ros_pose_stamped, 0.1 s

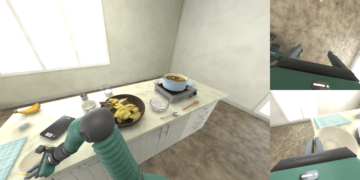R 565 -214 1032, 80 31 -51, 42 -90 11, 11. L 76 487 722, 33 15 -93, 84 40 36, 110. Base. Head -86 31. Camera 38 -88 1617, 6 -85 -52, -100 -7 0
right_pose: {position: {x: 0.5647, y: -0.2142, z: 1.0319}, orientation: {x: -0.843, y: -0.213, z: -0.490, w: 0.060}}
right_gripper: {position: 0.0112}
left_pose: {position: {x: 0.0764, y: 0.4866, z: 0.7219}, orientation: {x: 0.528, y: 0.830, z: 0.153, w: 0.100}}
left_gripper: {position: 0.1100}
base: {forward: 0.0000, left: 0.0000, turn_left: 0.000}
head: {pan: -1.499, tilt: 0.548}

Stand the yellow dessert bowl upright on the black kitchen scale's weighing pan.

right_pose: {position: {x: 0.5672, y: -0.2211, z: 1.0333}, orientation: {x: -0.843, y: -0.213, z: -0.490, w: 0.055}}
right_gripper: {position: 0.0000}
left_pose: {position: {x: 0.0761, y: 0.4862, z: 0.7222}, orientation: {x: 0.527, y: 0.830, z: 0.153, w: 0.100}}
base: {forward: 0.0000, left: -0.0003, turn_left: 0.000}
head: {pan: -1.498, tilt: 0.549}
